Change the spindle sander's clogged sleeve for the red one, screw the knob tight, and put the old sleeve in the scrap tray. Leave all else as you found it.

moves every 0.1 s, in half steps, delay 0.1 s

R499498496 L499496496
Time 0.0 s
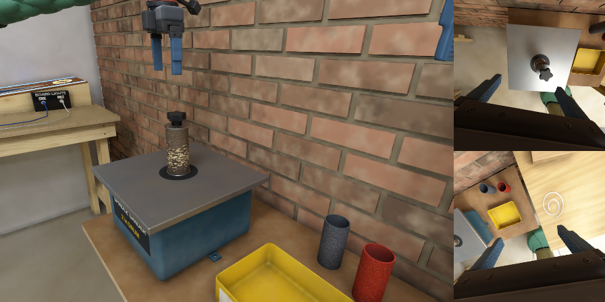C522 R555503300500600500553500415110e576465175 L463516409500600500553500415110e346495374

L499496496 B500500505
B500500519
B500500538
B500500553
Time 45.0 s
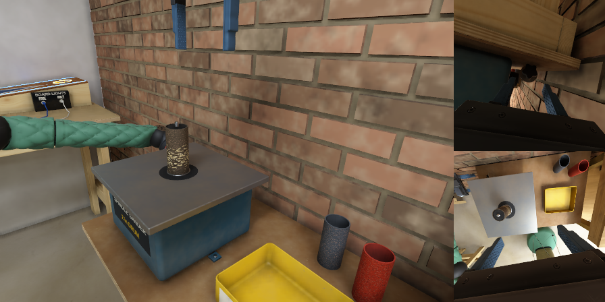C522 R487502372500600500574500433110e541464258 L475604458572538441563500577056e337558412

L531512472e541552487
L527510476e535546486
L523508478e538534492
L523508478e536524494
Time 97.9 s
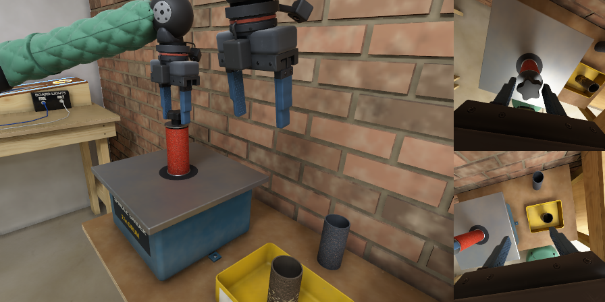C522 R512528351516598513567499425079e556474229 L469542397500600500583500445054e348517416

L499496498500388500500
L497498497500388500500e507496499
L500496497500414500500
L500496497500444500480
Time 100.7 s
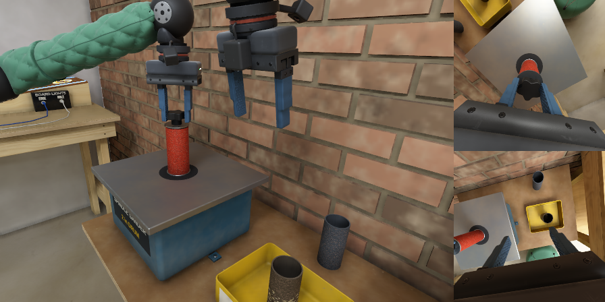C522 R512528351516598513567499425079e556474229 L469542397500600500402500521043e350523416

L497496497500616500500e510512500
L499496496499614498500
L499496496500614500500e510506500
L499496496500614500500
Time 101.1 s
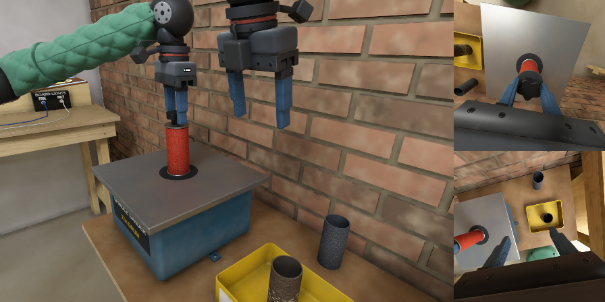C522 R512528351516598513567499425079e556474229 L469542397500600500447500585043e350524416

L499496496499592498500
L497496497499548498500
hold
hold
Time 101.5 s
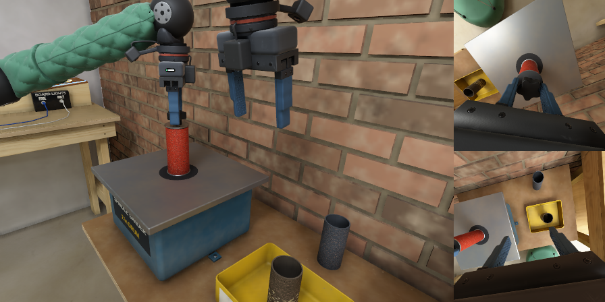C522 R512528351516598513567499425079e556474229 L469542397500600500496500600043e351525416

hold
L499496498500500500500
hold
hold
hold
L499496498500500500511
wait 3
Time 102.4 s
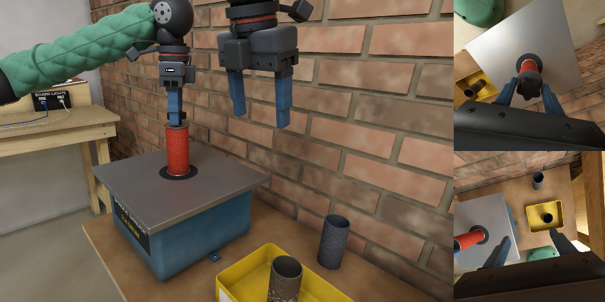C522 R512528351516598513567499425079e556474229 L469542397500600500496500600054e351525416

L499498496500482500500
L499498496500442500500
L500496497500404500500
L500496497500388500500e507496499
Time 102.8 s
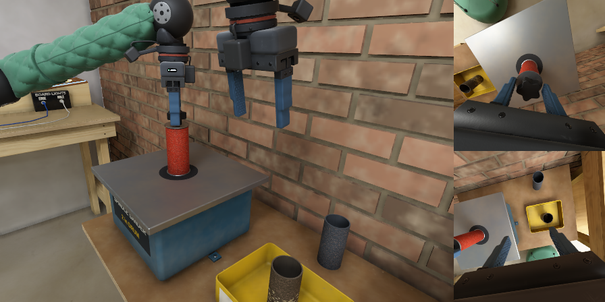C522 R512528351516598513567499425079e556474229 L469542397500600500479500598054e350525416

L500496497500384500500
L500496497500386500500
L500496497500384500500e510498500
L500498497500384500500
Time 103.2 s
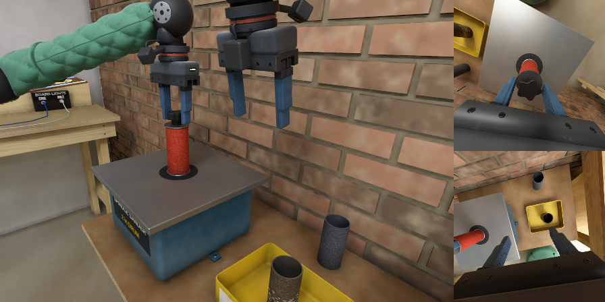C522 R512528351516598513567499425079e556474229 L469542397500600500415500553054e350524416

L497498497500386500500
L497500497498386501500e507498499
L500496497498386501500
L500494497500384500500
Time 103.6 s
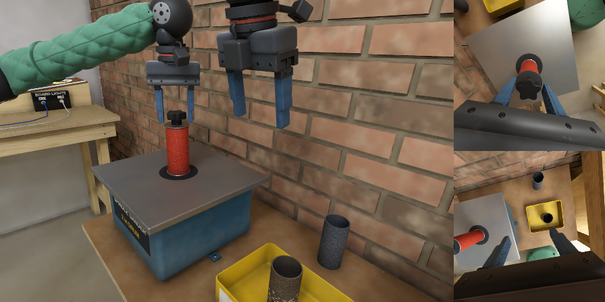C522 R512528351516598513567499425079e556474229 L469542397500600500403500476054e350523416

L500494497500384500500e507494499
L500496497500386500500
L500496497500388500500
L500498497500384500500
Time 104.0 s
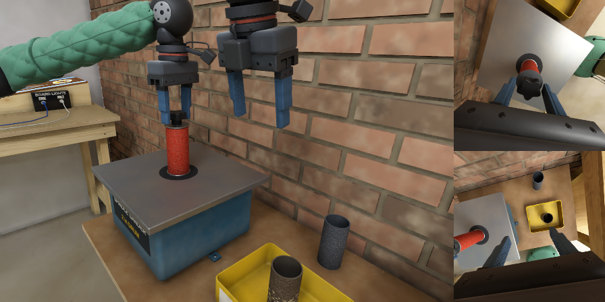C522 R512528351516598513567499425079e556474229 L469542397500600500451500413054e349520416

L499498498498384501500e507494499
L499498498498386501500
L500496497500386500500
L499496496500386500500
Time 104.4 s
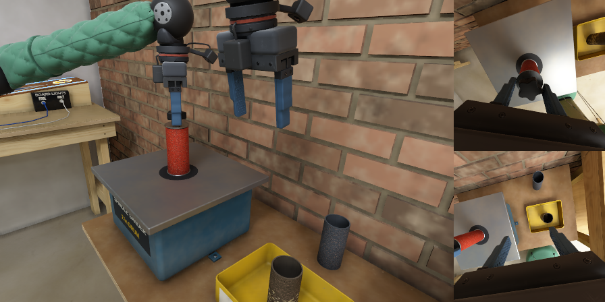C522 R512528351516598513567499425079e556474229 L469542397500600500530500405054e349519416

L499496496500384500500e507492499
L499496498500386500500
L500496497500386500500
L500498497500386500500
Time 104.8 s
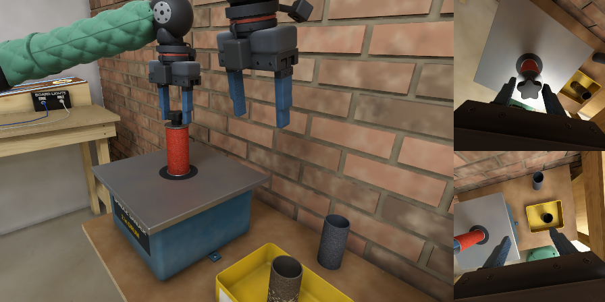C522 R512528351516598513567499425079e556474229 L469542397500600500590500457054e348517416

L500498497500392500500e507496499
L499496498500420500500
L499496498500452500480
L500496497500478500500
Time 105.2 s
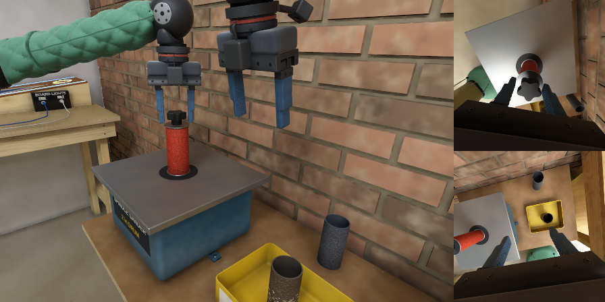C522 R512528351516598513567499425079e556474229 L469542397500600500597500526054e348515416

hold
hold
L499496496500512500500
L499498496500552500500
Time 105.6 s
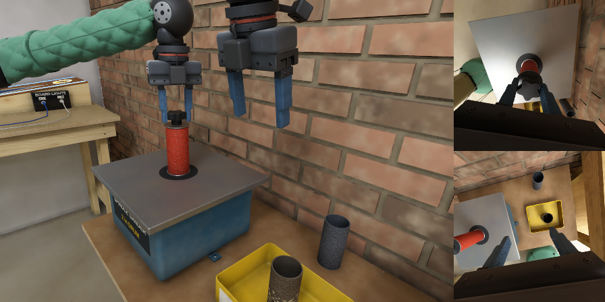C522 R512528351516598513567499425079e556474229 L469542397500600500593500535043e348515416

L499498496500592500500e511514501
L499498496500614500500
L499498496500620500500e508512501
L499498496500622500500
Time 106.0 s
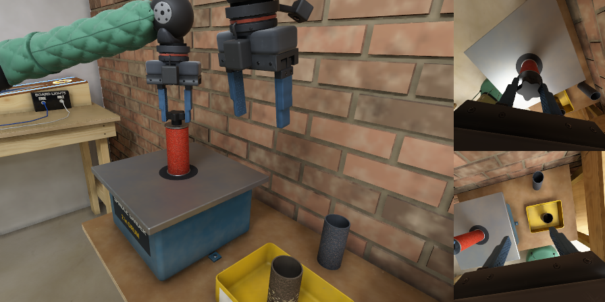C522 R512528351516598513567499425079e556473229 L469542397500600500599500484043e348517416

L499498496500620500500
L497498497500622500500e508516501
L497498497500622500500
L497498497500620500500
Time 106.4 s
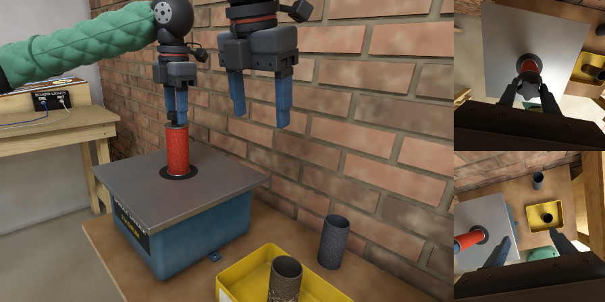C522 R512528351516598513567499425079e556474229 L469542397500600500562500421043e349519416

L497498497500620500500e508514501
L497498497499620498500
L497498497499622498500
L497498497499622498500e513516500
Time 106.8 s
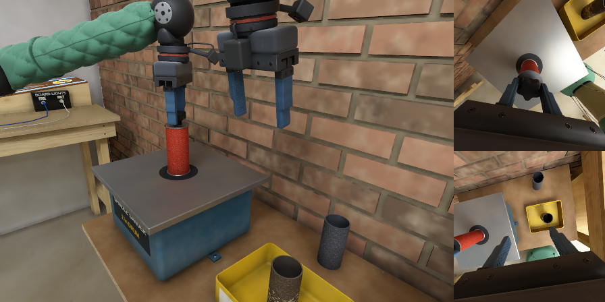C522 R512528351516598513567499425079e556474229 L469542397500600500473500404043e349520416

L497498497499618498500
L497498497499620498500
L499498498499620498500e506512501
L499498498499620498500
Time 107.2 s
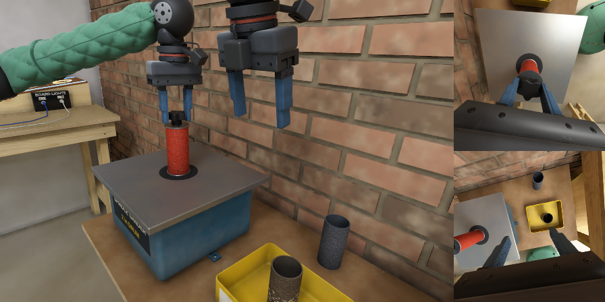C522 R512528351516598513567499425079e556474229 L469542397500600500410500457043e350522416

L499498498499620498500
L499498498499620498500
L499498498499618498500e510512500
L499498498499616498500
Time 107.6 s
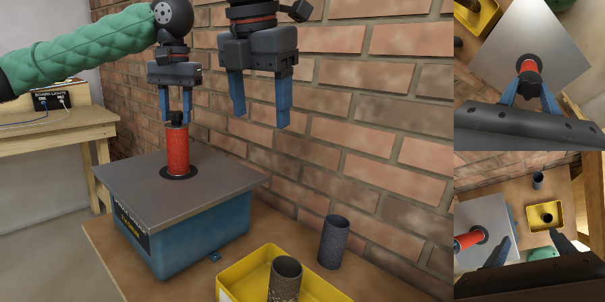C522 R512528351516598513567499425079e556473229 L469542397500600500408499539043e350524416

L499498498499618498500
Re499508508 L499498498499618498500e507512499
L500498497499606498500
L500498497499568498500
